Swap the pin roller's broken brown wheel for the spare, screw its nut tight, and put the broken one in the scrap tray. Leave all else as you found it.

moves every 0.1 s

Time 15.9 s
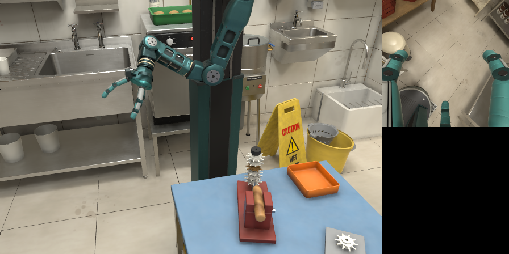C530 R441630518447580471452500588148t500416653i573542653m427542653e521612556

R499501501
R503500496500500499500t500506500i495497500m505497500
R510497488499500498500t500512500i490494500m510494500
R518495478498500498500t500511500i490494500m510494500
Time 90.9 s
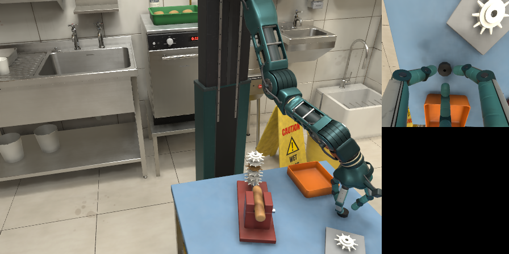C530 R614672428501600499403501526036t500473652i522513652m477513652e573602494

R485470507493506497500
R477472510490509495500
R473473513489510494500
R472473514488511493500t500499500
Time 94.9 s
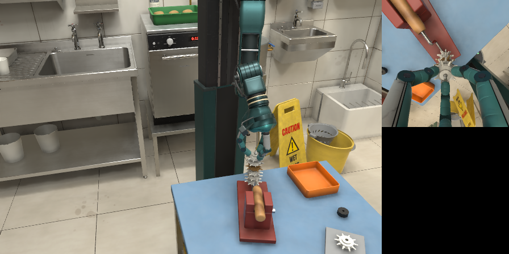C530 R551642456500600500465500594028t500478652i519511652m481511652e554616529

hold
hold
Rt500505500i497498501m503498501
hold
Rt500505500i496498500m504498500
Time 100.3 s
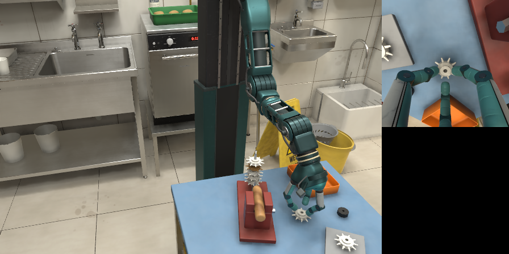C530 R583670427500600499454501589029t500477652i520511652m480511652e562611508

R492463508493501499500i499500500
R487459513488501498500
R484457516485501498500
R483456517484502498500
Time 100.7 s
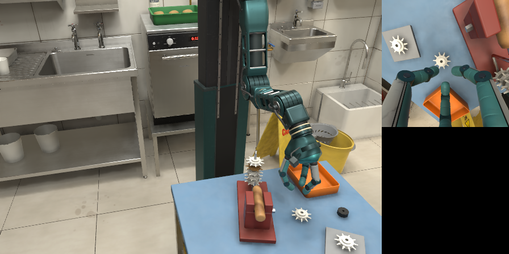C530 R578652431502598483455517588028t500477652i519511652m480511652e559615520

R482457518484502497500
R481458518485502497500
R478461519489502499500
R476467522495503499500
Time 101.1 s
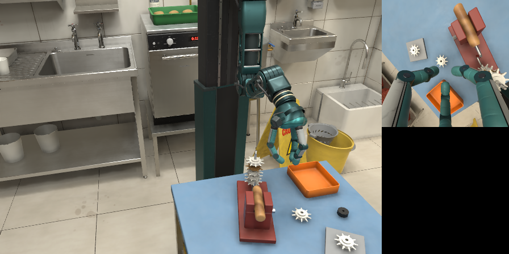C530 R569633439505592462459537583028t500477652i519511652m480511652e556617534

R475477522502503500500
R475489520509502501500m501500500
R477500517514502501500
R480507515517502502500
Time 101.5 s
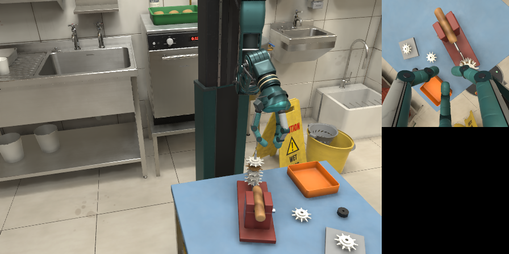C530 R559627449503596471462528588028t500477652i519511652m481511652e555617534

R483510513518502502500
R484509512517502502500
R487507511514502502500
R490505508510501501500
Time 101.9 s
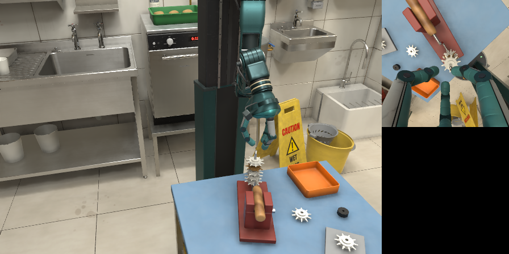C530 R552631455500600494464506593028t500477652i519511652m481511652e554616526

R494504505506501500500
hold
R500500500501500501500
hold
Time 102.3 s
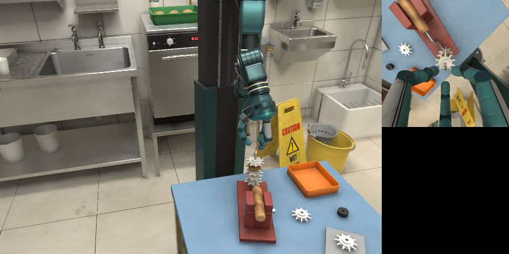C530 R551632456500600500465500594028t500477652i519511652m481511652e553615524

hold
R500512500
R500523500
R500527501
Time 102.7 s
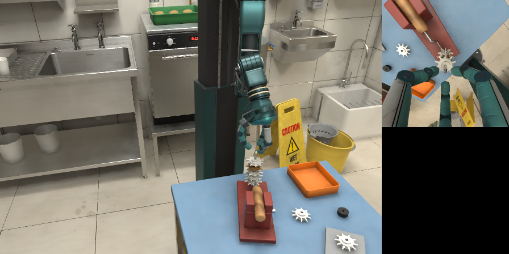C530 R551637456500600500465500594028t500477652i519511652m481511652e554616527

R500527501
R500521500
R500514499
R500507500
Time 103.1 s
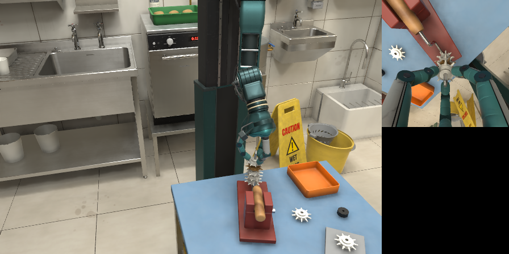C530 R551646456500600500465500594028t500477652i519511652m481511652e554617532

hold
Rm500500501
Rt500501500
Rt500503500i498499501m501499501
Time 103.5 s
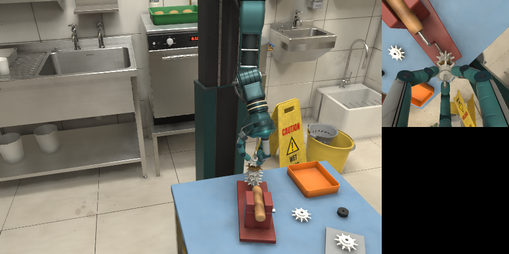C530 R551647456500600500465500594028t500477652i519511652m481511652e555617532

Rt500505500i496498500m504498500
Rt500505500
Rt500505500i495497500m505497500
Rt500505500i495497500
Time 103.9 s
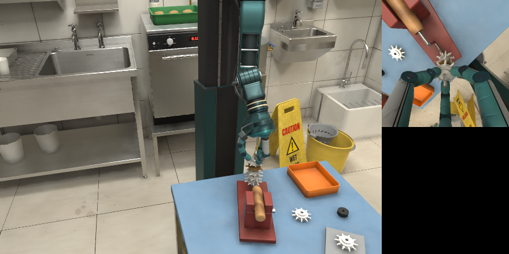C530 R551646456500600500465500594021t500482653i517510653m483510653e555617532

Rt500501500i499499500m501499500
Rt500504498i495497497m505497497
Rt500507496i491495495m510494495
Rt500508496i489494494m511494494
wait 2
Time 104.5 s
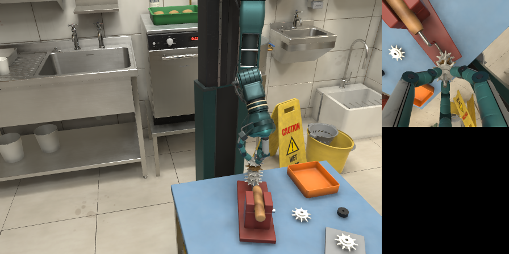C530 R551646456500600500465500594020t500483652i517510653m483510653e555617532

R500492500
R500480500
R500470499
R500466499
